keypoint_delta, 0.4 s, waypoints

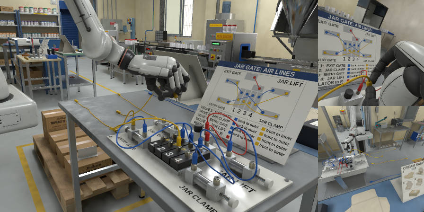R 62 213 806, 45 87 20, 89 -42 -17, 0, tips 24 52 154, 26 80 157, 9 64 88, -15 61 79, -31 60 72. Base. Camera 390, 1 29 96, 100 -2 0

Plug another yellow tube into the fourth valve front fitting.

R526502402493487543493493535t504521488i504479487m500499500r500500500l501500500 B500500500
